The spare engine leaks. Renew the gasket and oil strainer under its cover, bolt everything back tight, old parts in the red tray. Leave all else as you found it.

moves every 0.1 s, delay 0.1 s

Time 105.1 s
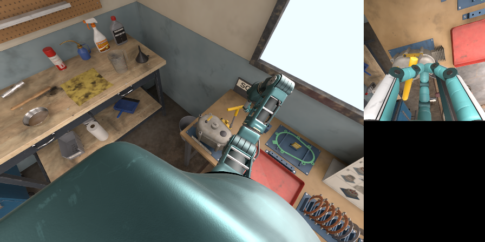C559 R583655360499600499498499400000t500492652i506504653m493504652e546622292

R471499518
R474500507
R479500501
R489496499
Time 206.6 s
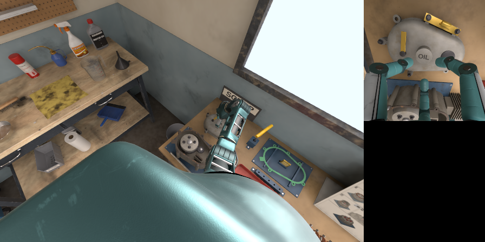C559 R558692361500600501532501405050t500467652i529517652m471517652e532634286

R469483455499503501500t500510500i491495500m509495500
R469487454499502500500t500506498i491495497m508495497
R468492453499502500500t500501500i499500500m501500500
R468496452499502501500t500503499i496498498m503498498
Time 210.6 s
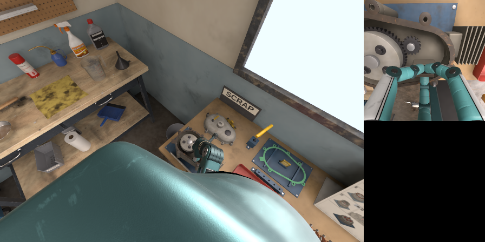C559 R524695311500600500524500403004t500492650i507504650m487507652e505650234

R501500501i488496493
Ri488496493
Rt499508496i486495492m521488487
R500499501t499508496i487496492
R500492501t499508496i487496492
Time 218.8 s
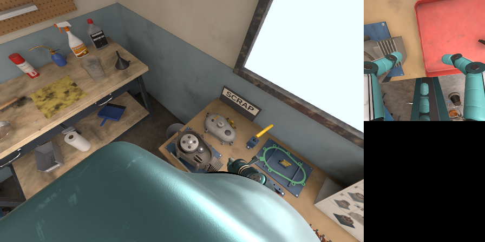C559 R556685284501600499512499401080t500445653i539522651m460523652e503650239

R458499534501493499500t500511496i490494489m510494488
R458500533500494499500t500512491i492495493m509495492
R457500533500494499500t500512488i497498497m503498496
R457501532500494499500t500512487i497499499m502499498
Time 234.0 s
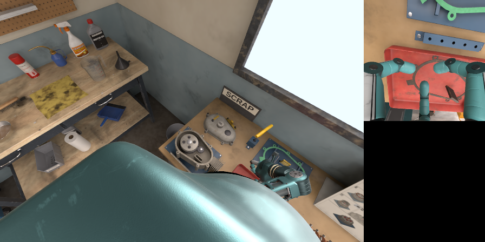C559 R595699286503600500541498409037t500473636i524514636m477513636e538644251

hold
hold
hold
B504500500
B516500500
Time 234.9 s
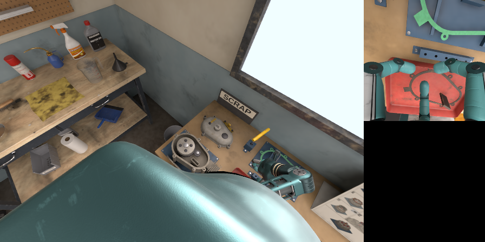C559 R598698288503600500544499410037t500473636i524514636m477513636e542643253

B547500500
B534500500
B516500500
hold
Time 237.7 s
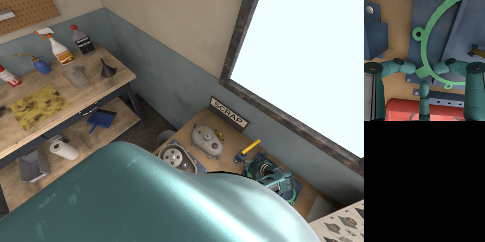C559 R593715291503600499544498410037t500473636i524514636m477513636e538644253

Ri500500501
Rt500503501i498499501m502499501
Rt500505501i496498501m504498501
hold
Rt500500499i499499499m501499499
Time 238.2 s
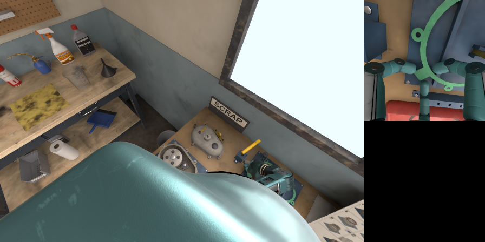C559 R593716291503600500544498410033t500475637i522513636m478513637e539644253

Rt500500499i498499499m502499499
Rt500501499
Rt500499500i500500501m501500500
Rt500501500i499499500m502499500
Rt500501501i499500501m500500501
Rt500501500i499499500m501499500
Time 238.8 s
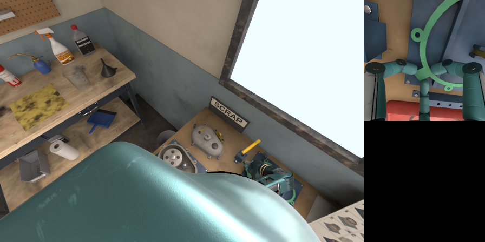C559 R593716291503600500544498410027t500477636i519511636m482511636e539644253

Rt500501499i499499499m501499499
Rt500501499i498499499m502499499
hold
hold
hold
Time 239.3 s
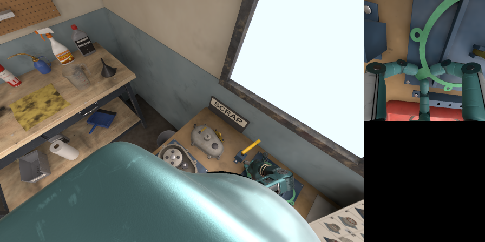C559 R593716291503600500544498410025t500478635i518510636m483510636e539644253

R500499500
hold
hold
hold
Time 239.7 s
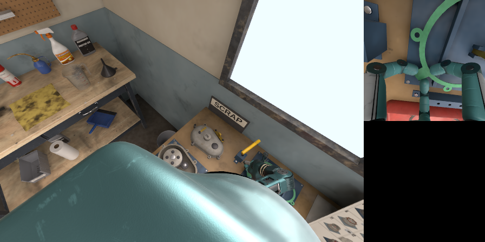C559 R593716291503600500544498410024t500478635i517510636m483510636e539644253

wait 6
R500499500
R500495500
R500490499
R502485497
R505480495
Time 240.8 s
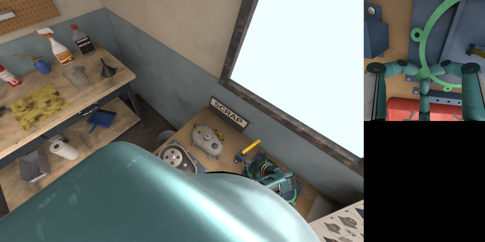C559 R593713290503600500544498410024t500478635i517510636m483510636e538644253

R508476493
R509474492
R508477492
R506483494
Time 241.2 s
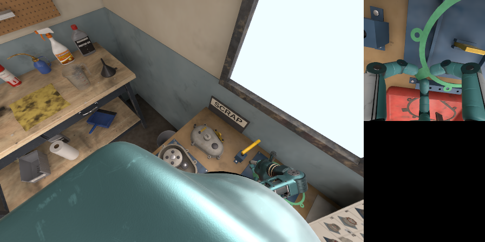C559 R596703287503600500544498410024t500478635i517510636m483510636e539644252

R503491497
hold
R500499500
hold
B499500500
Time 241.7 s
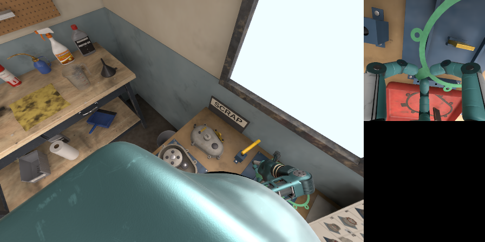C559 R598700286503600500544498410024t500478635i517510636m483510636e540643251

B491500500
B476500500
B460500500
B450500500
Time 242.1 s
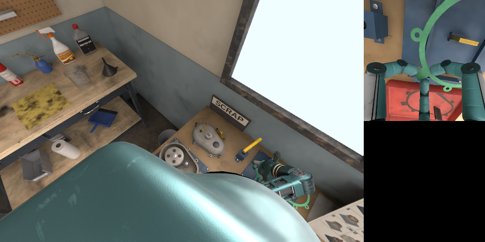C559 R596700285502600499544498410024t500478635i517510636m483510636e540643251

B446500500
R498499498 B449500500
B459500500
B475500500
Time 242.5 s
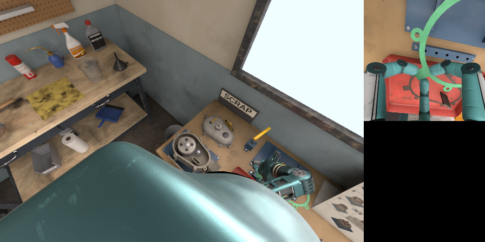C559 R598699287503600500544499410024t500478635i517510636m483510636e544643255

hold
hold
hold
Rt500500501
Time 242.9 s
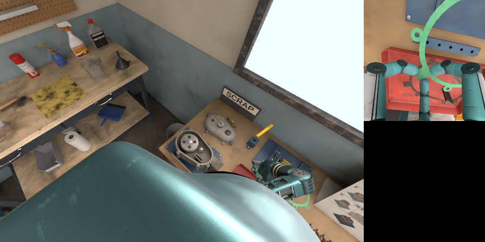C559 R597700286503600500544498410024t500478635i517510636m483510636e540643251

hold
hold
Rt500501500
hold
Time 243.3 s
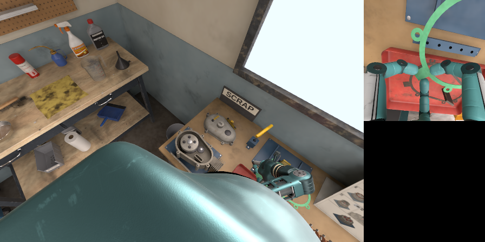C559 R598700286503600500544498410024t500478636i517510636m483510636e541643252

hold
hold
R489496497
R477491494
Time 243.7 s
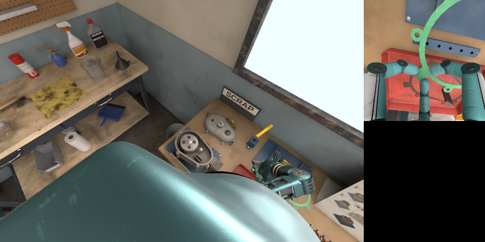C559 R597700286503600500544498410024t500479636i517510636m483510636e540643251

R464487492
R456485491500500501500
R449484493
R447484496
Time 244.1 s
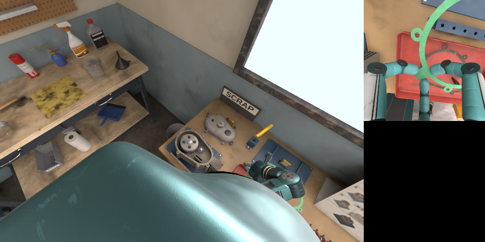C559 R582694283503600500544499410024t500479636i517510636m483510636e528648248

R445486501
R445489506
R445492512
R447494516
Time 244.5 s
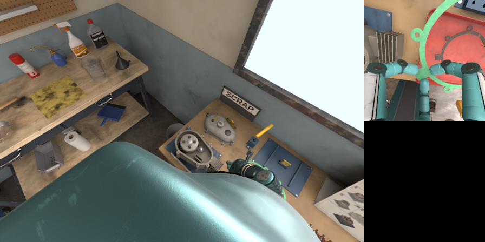C559 R559689284503600500544499410024t500479636i517510636m483510636e510650243

R448496521
R449498524
R450499528
R452500530501500502500
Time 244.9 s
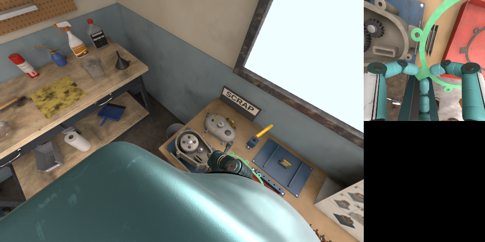C559 R537687293503600499544498410024t500479636i517510636m483510636e500650234

R453500533
R455501535
R456501538
R458502540501500502500
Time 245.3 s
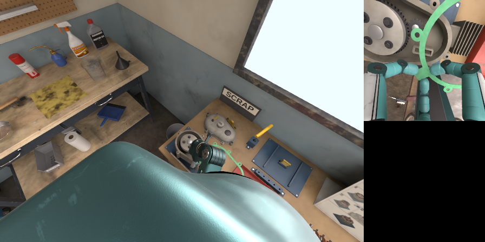C559 R518687307501600499544499410024t500479636i517510636m483510636e504650232

R458502540
R459502540
R461502537500500501500
R465502534500500502500
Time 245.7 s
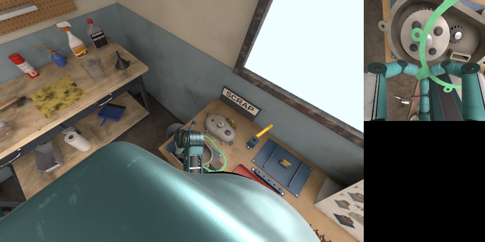C559 R500688324500600500544500410024t500479636i517510636m483510636e508650243

R472501526
R481500518
R490500509
hold
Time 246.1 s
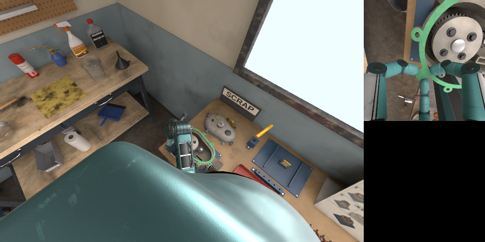C559 R490689333499600499544500410024t500479636i517510636m483510636e507649254

hold
hold
hold
R501506500503499501500
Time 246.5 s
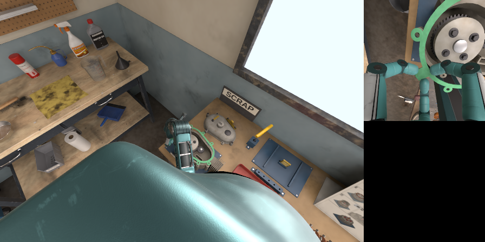C559 R490689334498600500544500410024t500479636i517510636m483510636e506649255

R501512499505499502500
R501515498
R500514499502500501500
R500511500
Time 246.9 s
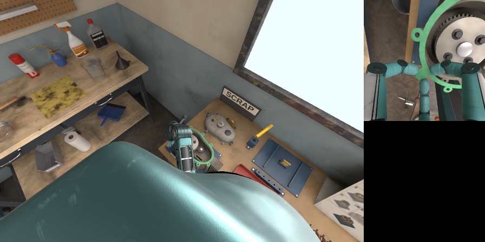C559 R490693334497600504545505411024t500479636i517510636m483510636e507650252

R500508500
R500506500
R500505500
hold
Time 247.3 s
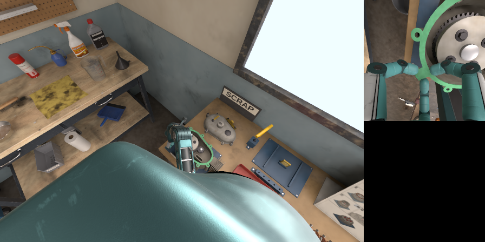C559 R490697334496600505544506411024t500479636i517510636m483510636e507650250

hold
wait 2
Rt500499500i501500500m499500500
Rt500498500i501501500m499501500
Rt500497500i502501500m498501500
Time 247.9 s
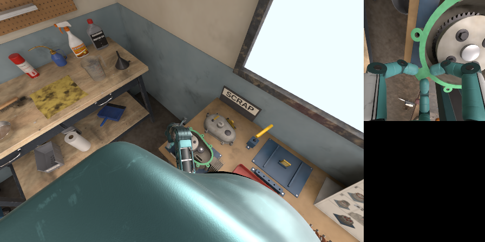C559 R490697334496600505545506411024t500478636i517510636m483510636e507650250

Rt500497500i503502500m497502500
Rt500497500i505503500m496502500
R501501500
Ri505503501
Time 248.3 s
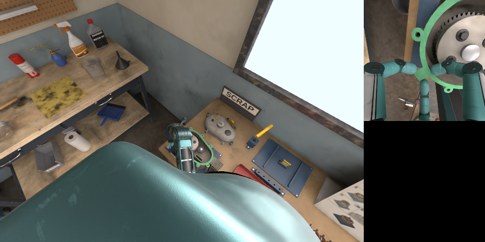C559 R490697334496600505545506411030t500475636i519511635m480512636e507650250

hold
R501500500i504503502
R500495500500500500500
R500488500499500498500
R500482500499500495500i500500501
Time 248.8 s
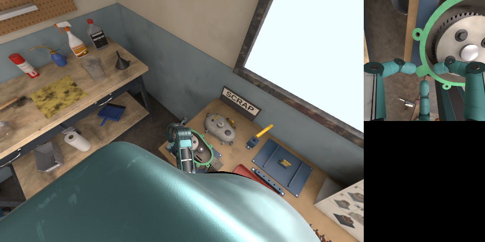C559 R490696334497600505545506411035t500474636i523513636m478512636e507650250

R500479500498501491500i499499500
R500477501497501489500m499500501
R501477501497500488500
R501482501497500490500
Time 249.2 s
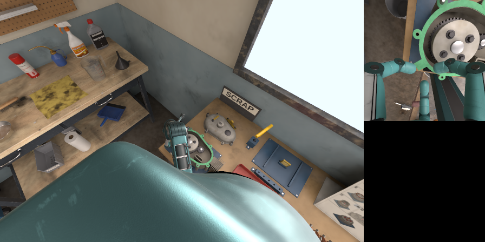C559 R491688334508600502544498410035t500474636i523513636m478512636e506649255

R501487500498500493500
R500493500499500496500
hold
hold
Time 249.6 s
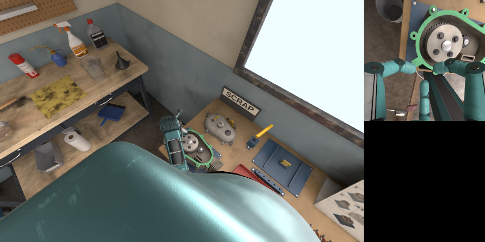C559 R491682334519598499544491410035t500474636i523513636m478513637e504649259

hold
Rt500498502i502501502m498501502
Rt500486511i512507511m487507511
Rt500468517i530518518m469518518
Rt500450514i541524514m458524514
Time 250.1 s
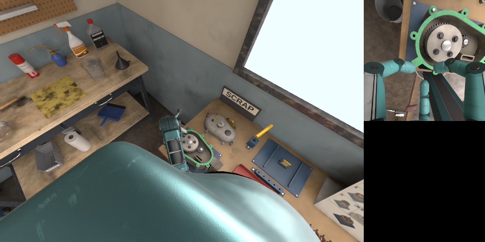C559 R491682334519598499544491410041t500471640i526515639m475514640e503648259

Ri538522506m462522506
Rt500472499i524514499m476514499
Rt500488498
hold
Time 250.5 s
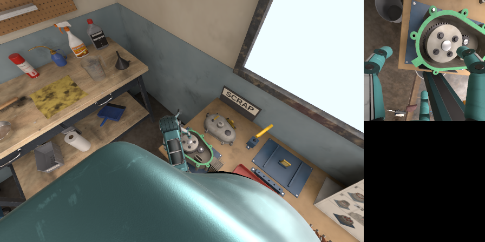C559 R491682334519598499544491410142t500422654i569540654m431540654e503648259

hold
R509500495500501501500t500511500i496498500m504498500
R519500488500502502500t500515500i491495500m509495500
R530501481500502502500t500512500i490494500
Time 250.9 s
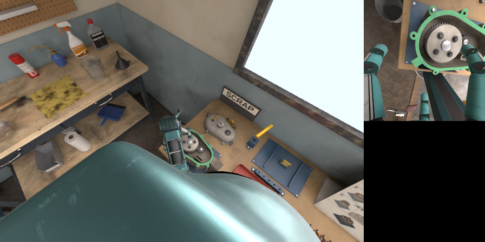C559 R492682333519598499543491410148t500418653i572541653m428541653e504649258

R537501477501503503500t500507499i491495499m508495499
R542501474501504503500t500504499i491495499m508495499
R545500472500504503500t500504500i491495500m509495500
R546501471500504503500t500505500i490494500m509495500
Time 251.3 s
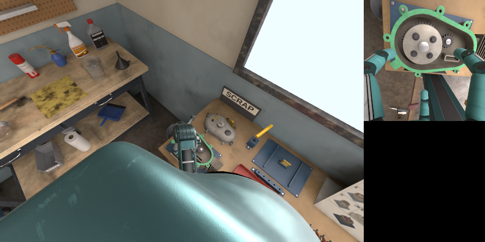C559 R506683324514599500539494408120t500432652i559534653m440535653e508650247

R546501471500504504500t500506500i489494500m510494500
R546501471500504504500t500507500i490494500m509495500
R546501472500504503500t500508500i490494500m510494500
R547501472500505503500t500508500i490494500m510494500
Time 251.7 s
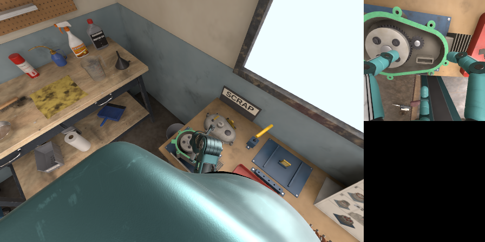C559 R525683312508600500535497406098t500438652i547527652m451528653e507650238

R547501472500505503500t500508500i490494500m510494500
R548502474500504502500t500508500i490494500m510494500
R549503476500503502500t500509500i490494500m511494500
R550504478500503502500t500512500i489494500m511494500
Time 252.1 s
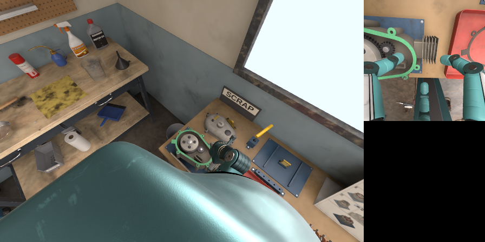C559 R544683300503600500529500404075t500448652i536521653m462522653e505650239

R551505480t500512500i489494500m511494500
R551505483499502501500t500512500i489494500m511494500
R552506485t500512500i490494500m511494500
R552507487500501500500t500512500i495497500m505497500
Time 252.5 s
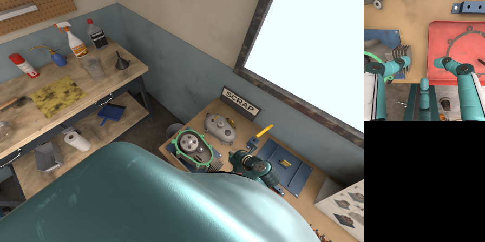C559 R565685291500600501526501403047t500462652i524514653m474515653e514650245

R552508489500501500500t500512500i496498500m505497500
R552508491t500503500i498499499m503498499
R553508492t500507497i487493494m514492494
R552508492t500502500i499500500m501499500
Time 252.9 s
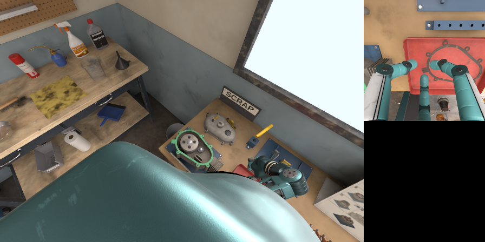C559 R587689286499600501524501403028t500475652i518510653m481511653e531647249

R552508491t500504501
R548508492
R542507493t500504499i496498498m504498498
R533505495t500502500i501501500m499501500
